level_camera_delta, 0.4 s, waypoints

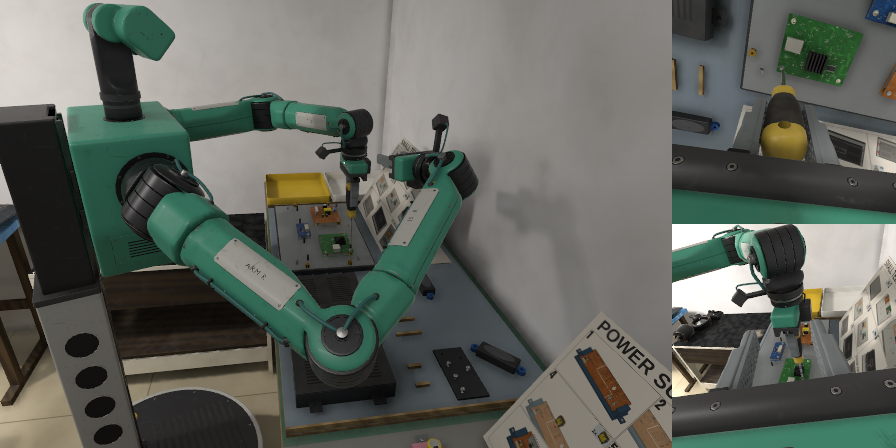R 135 303 941, -41 14 90, 91 0 41, 49. L 55 481 1118, 0 100 1, -23 -1 97, 33. Base. Camera 684, 1 45 89, 100 -3 0

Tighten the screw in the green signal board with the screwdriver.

R500500500 L501499498500392500467 B500500500
